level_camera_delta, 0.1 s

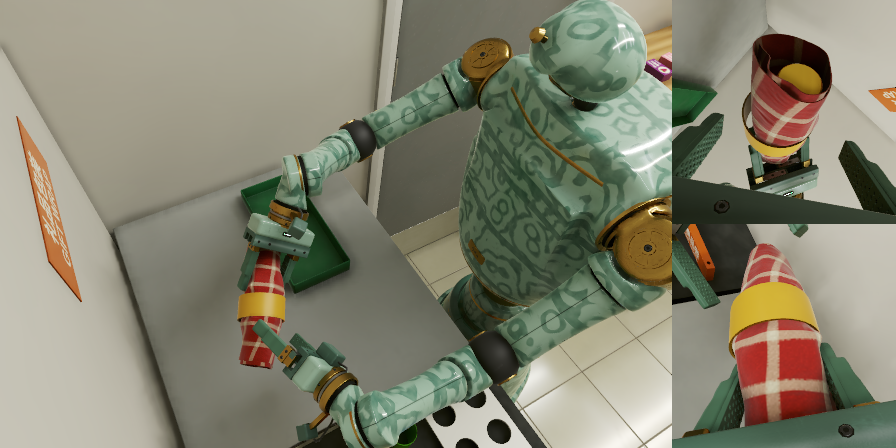R -124 771 458, -35 66 -66, -80 -58 -16, 60. L -83 774 364, -67 16 73, -44 -87 -21, 106. Base. Camera 1026, 1 79 61, 100 -1 0

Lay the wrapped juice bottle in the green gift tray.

R501498500500500500490 L512503485495500500500 B500500500
